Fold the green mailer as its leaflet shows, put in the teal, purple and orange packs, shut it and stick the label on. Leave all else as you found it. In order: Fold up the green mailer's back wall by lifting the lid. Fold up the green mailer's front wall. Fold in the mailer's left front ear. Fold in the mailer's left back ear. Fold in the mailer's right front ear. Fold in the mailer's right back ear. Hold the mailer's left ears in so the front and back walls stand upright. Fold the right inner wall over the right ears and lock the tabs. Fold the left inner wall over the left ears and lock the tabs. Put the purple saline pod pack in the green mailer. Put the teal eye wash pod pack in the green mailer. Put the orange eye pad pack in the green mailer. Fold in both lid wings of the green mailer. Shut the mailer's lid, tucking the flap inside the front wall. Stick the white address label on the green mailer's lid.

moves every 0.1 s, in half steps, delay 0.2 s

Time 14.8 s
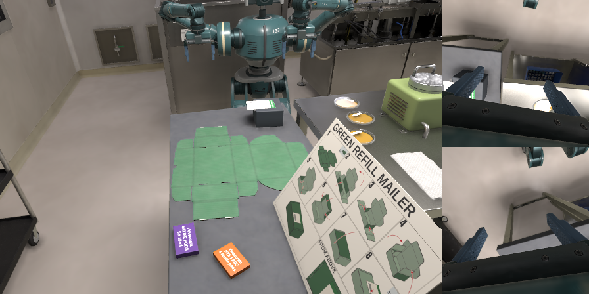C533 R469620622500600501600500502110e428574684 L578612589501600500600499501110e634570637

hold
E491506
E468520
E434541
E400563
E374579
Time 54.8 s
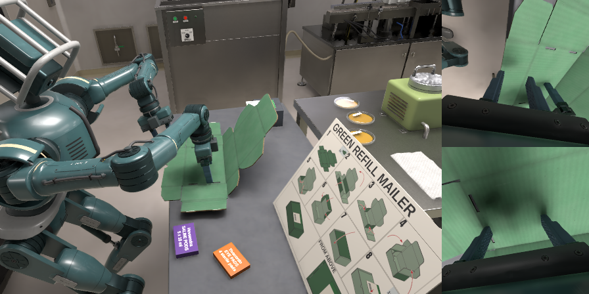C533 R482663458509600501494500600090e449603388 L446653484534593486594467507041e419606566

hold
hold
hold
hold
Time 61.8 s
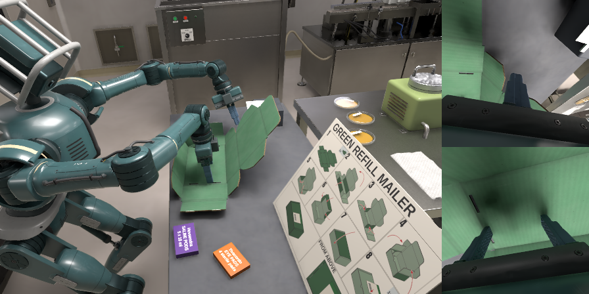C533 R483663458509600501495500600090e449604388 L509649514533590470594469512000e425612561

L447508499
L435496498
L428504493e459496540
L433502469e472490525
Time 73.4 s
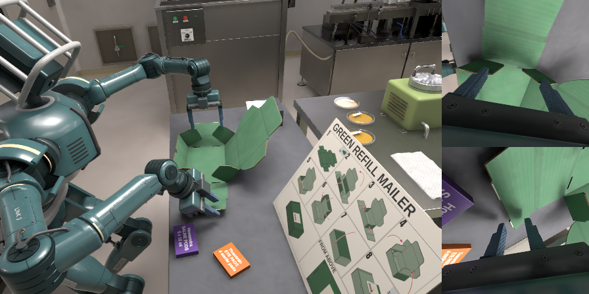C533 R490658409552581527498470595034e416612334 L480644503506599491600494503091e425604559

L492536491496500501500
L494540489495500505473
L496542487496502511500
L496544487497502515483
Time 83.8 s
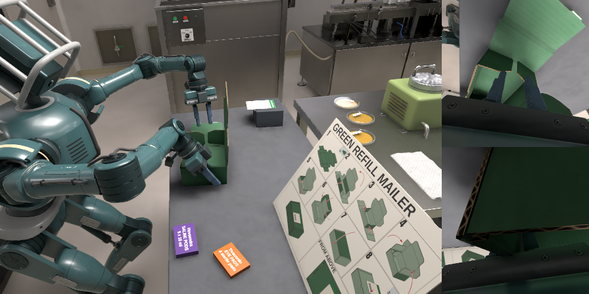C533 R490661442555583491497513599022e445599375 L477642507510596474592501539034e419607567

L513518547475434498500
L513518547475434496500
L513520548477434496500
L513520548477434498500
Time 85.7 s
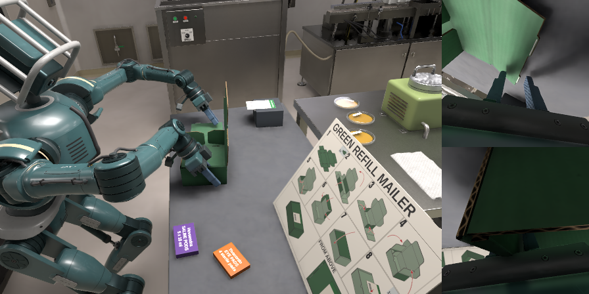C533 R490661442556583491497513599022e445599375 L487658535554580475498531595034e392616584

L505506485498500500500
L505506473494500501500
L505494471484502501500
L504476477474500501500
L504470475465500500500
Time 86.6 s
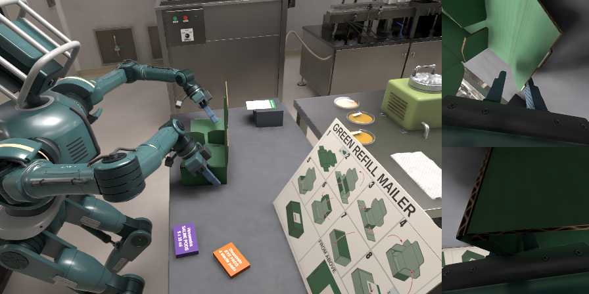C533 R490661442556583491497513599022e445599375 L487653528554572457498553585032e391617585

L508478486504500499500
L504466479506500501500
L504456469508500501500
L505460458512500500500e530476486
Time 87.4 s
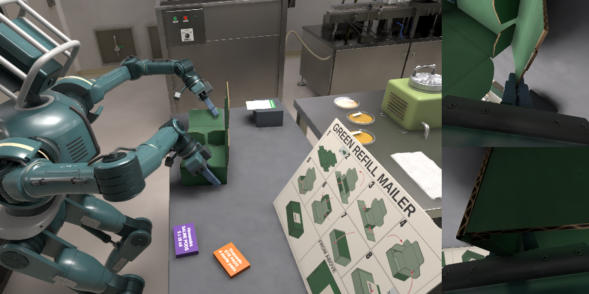C533 R490661442556583491497513599022e445599375 L489639517554575463498546589003e401610580

L503494447518502501530
L500492433504502501500
L498486421490500500500
L500492431488500500500
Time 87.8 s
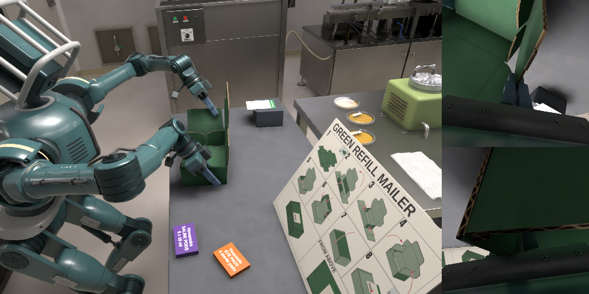C533 R490661442556583491497513599022e445599375 L489635509554580474498533595006e409606575

L503506451
L503520463
L504528467e514498487
L503536473e512504490
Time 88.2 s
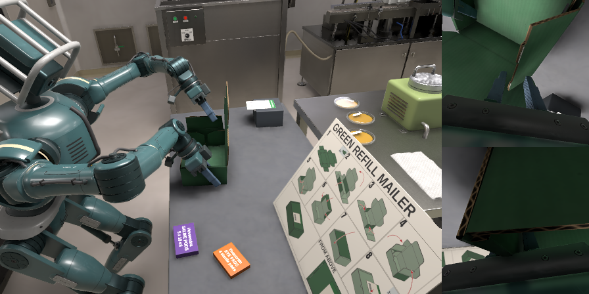C533 R490661442556583491497513599022e445599375 L488634494554579470498537593033e416606569

L504544479502502502476
L504550487517502503500
L504552497534500506500
L505554505546500508500
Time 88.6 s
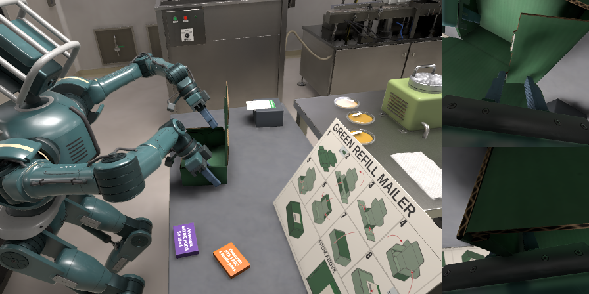C533 R490661442556583491497513599022e445599375 L488637490555578471498536593036e418605567

L504548511552500507500
L505538507552500507500e538470438
L505528503550498505500
L504520501537498503494
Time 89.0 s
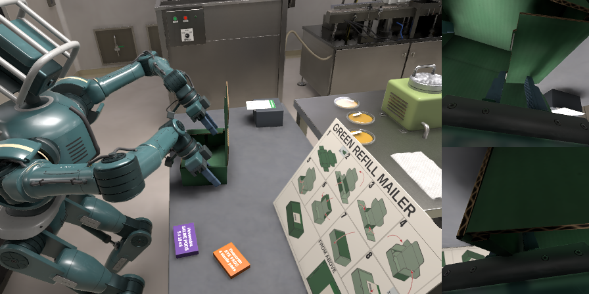C533 R490661442556583491497513599022e445599375 L488641490555583498498504600035e425600558

L505514505523500504515
L506506511
L504498513502500502521
L505498515498500500500
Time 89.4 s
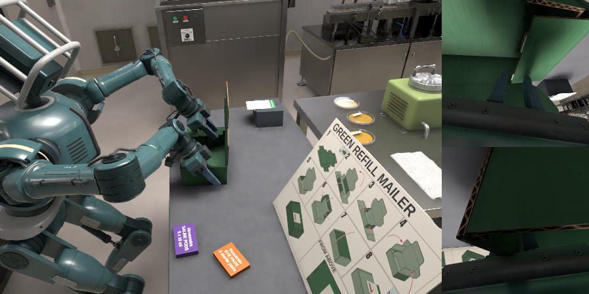C533 R490661442556583491497513599022e445599375 L488644491553582523498475597033e431595547

L503500518494500501520
L503502518490500500500
L503504516488500500509
L504504513486500501500
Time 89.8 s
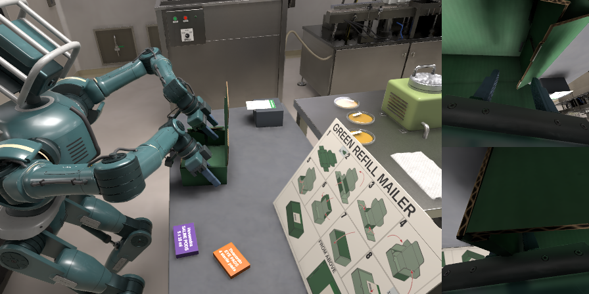C533 R490661442556583491497513599022e445599375 L488643495553582521498476597067e428596552

L504504511486500501500
L503506508
hold
hold
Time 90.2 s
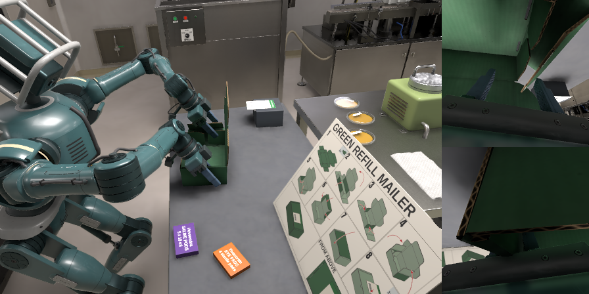C533 R490661442556583491497513599022e445599375 L488643498553583514498485599072e426597556

hold
L501498508478500502515
L501496516456500502530e453524564
L501500526445500500500
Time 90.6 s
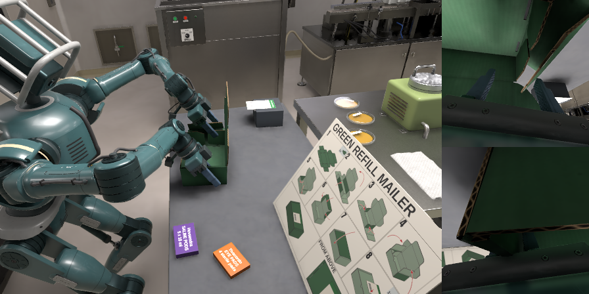C533 R490661442556583491497513599022e445599375 L488643498553584512498487599073e425598557

L503508528443500500518
L504516532447500499500
L504522532453500500500
L504526520465500500500
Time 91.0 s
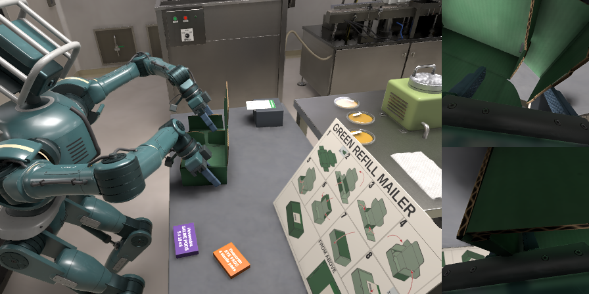C533 R490661442556583491497513599022e445599375 L488643504553582479498526597104e414605571

L505528507480500500500
L504520497490500500500
L504510497
hold
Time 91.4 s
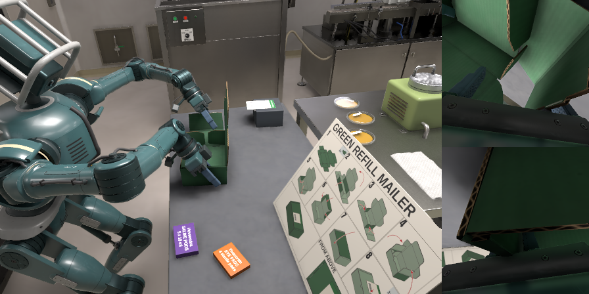C533 R490661442556583491497513599022e445599375 L488648508554575462499546589104e404613579

hold
hold
hold
L504506497
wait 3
L506488509502500500500
L507472517504500499485
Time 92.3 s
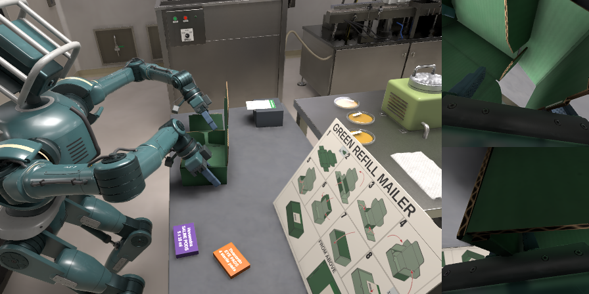C533 R490661442556583491497513599022e445599375 L488649507554575461499547588104e404614579

L506460513504500501500
L506456499506500501474e507474495
L507458482
L506464475506500501477
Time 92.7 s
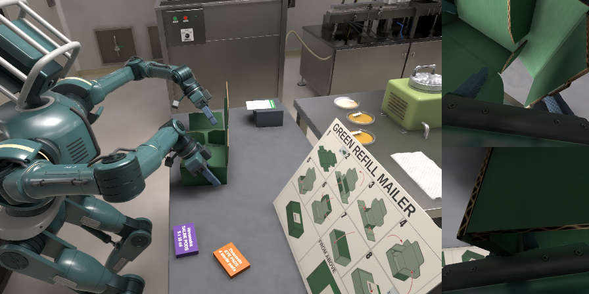C533 R490661442556583491497513599022e445599375 L488643510554576463499545589091e403612579

L504476469506500501500
L504480465508500501479
L503490461508500501500
L505494458506500501482
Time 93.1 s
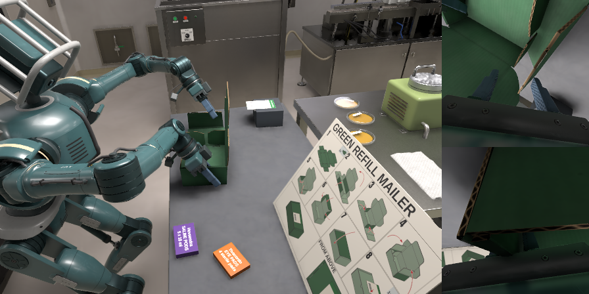C533 R490661442556583491497513599022e445599375 L488635505554577466499541591059e408607576

L505504458
L505510460
L504520465
L504528467
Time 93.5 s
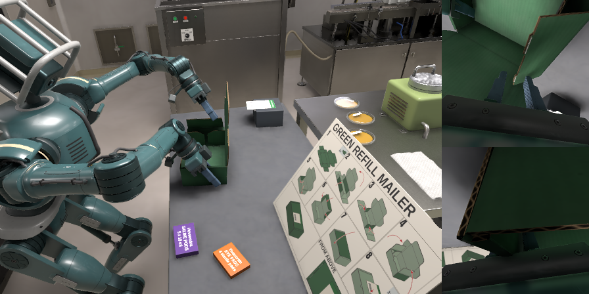C533 R490661442556583491497513599022e445599375 L489633497554579469499537593033e414604571

L503536473e512504490
L502538479502500502500
L503536493516500501500
L503532504535500502478
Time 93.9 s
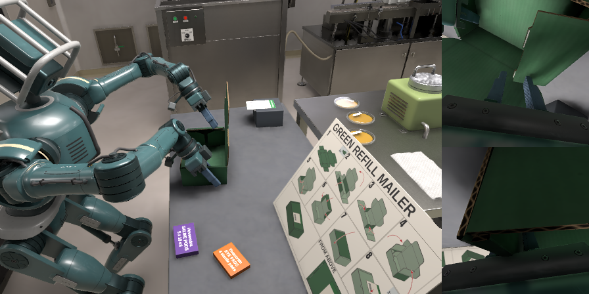C533 R490661442556583491497513599022e445599375 L489639490554579470498537593033e418605567

L503524508547500502500
L503516506551500501500
L503510504535500502500
hold
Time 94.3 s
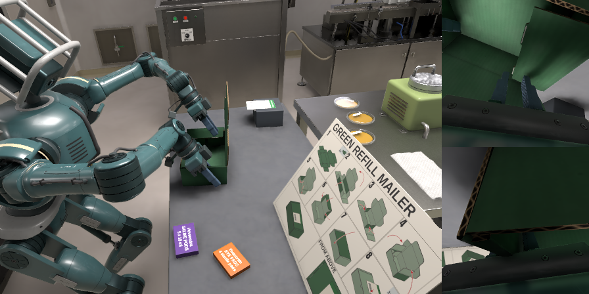C533 R490661442556583491497513599022e445599375 L489643490553583487498516599020e423602562

hold
hold
hold
hold
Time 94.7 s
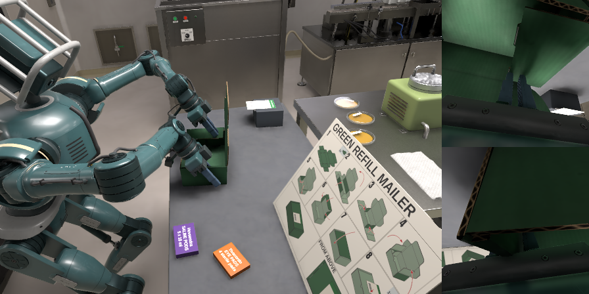C533 R490661442556583491497513599022e445599375 L489644491553585500498501600011e426599557

L504504499518500501490
L504506501537500501500e524470451
L505504503541500501500
L504500511533500500512
L503500518518500501500
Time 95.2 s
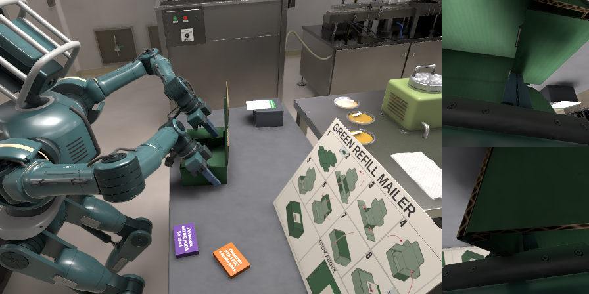C533 R490661442556583491497513599022e445599375 L489644491553584514499485599000e428597552

L503500516506500501524
L503502516498500500500
L503502514494500501520
L503502516492500501500
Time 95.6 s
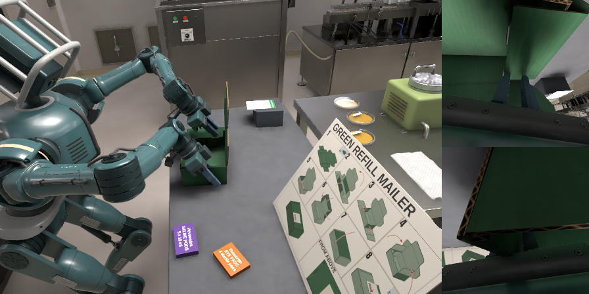C533 R490661442556583491497513599022e445599375 L489643494553582523498474597027e429594550

L505504515490500502532
L505504515488500502500
L504506513486500501500
L504506509490500500500
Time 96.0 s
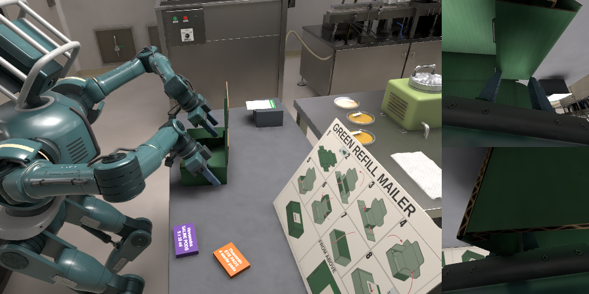C533 R490661442556583491497513599022e445599375 L489643498553583517499481598058e426595555

hold
hold
hold
L504514497472500501500
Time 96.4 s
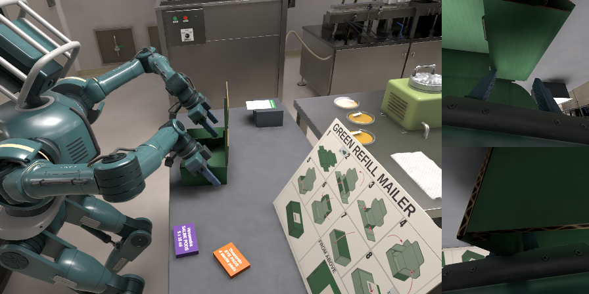C533 R490661442556583491497513599022e445599375 L489643499553584513499486599067e424597558

L505522495447500499500e462542558
R506540489 L505520495e474528537
L504514487496500501491
L505514481517500503500
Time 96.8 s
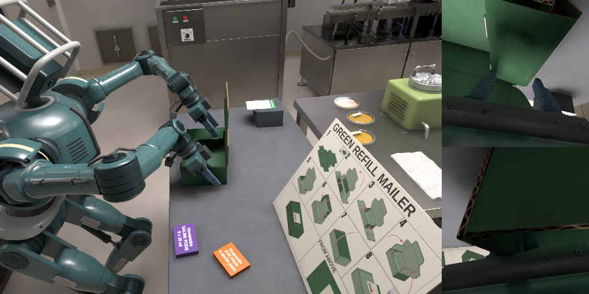C533 R490661442556583491497513599022e445599375 L489646499554584494498509600067e421601564

L505514483525500502490
L504518487526500499500
L503522493522500500496
L504528501514500501500
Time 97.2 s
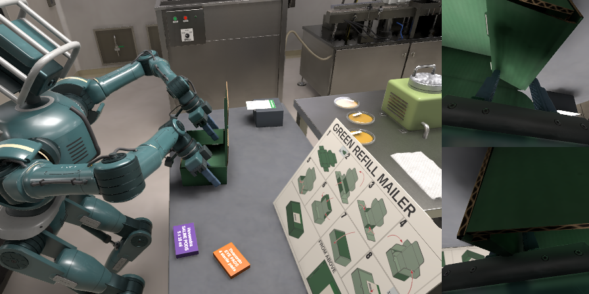C533 R490661442556583491497513599022e445599375 L489647495553585503499497600055e424600560

L503532504507500503493
L503536508
L501536506500502502490
L502530510
